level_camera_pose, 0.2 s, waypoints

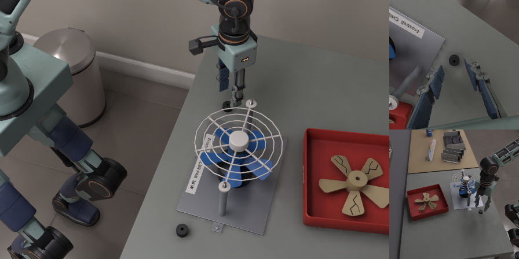R 86 953 784, 1 100 -1, -48 1 88, 46. Base. Camera 1018, 0 82 58, 100 0 0
R521738446501600499452501588046 B500500500

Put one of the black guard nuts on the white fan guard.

R521740446500600500451500587046
